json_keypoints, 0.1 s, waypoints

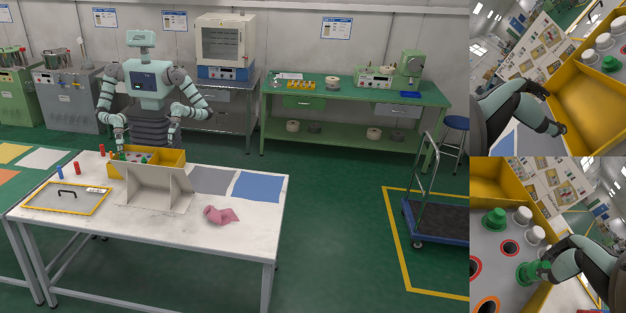R 465 -5 123, 0 0 -100, 95 31 1, 14, tips 13 25 104, 17 50 105, 3 53 105. L 389 309 198, 0 0 -100, -100 -5 -1, 60, tips 13 -3 105, 17 -76 105, 3 -76 105. Base. Camera 2229 1109 1232, -85 -18 -50, -22 98 1
{"right": {"points": [464.7, -5.0, 243.1, 449.1, -10.1, 123.0, 481.5, 0.5, 123.1], "thumb": [13.3, 24.9, 104.0], "index": [17.5, 50.2, 104.7], "middle": [3.4, 52.9, 105.2]}, "left": {"points": [388.8, 308.8, 318.4, 349.3, 307.3, 198.2, 429.6, 311.3, 198.6], "thumb": [12.5, -2.9, 104.6], "index": [17.4, -75.9, 105.3], "middle": [3.2, -75.9, 105.1]}, "base": [0.0, 0.0, 0.000]}

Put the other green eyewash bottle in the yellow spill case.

{"right": {"points": [464.3, -5.2, 237.4, 455.4, -7.8, 117.4, 474.8, -1.6, 117.5], "thumb": [14.4, 42.3, 98.1], "index": [16.9, 41.0, 101.5], "middle": [3.8, 45.8, 102.2]}, "left": {"points": [389.2, 309.2, 318.9, 349.5, 307.1, 198.8, 429.5, 310.7, 199.0], "thumb": [12.6, -2.7, 104.6], "index": [17.6, -75.0, 105.9], "middle": [3.2, -76.0, 105.0]}, "base": [0.5, -0.4, 0.001]}
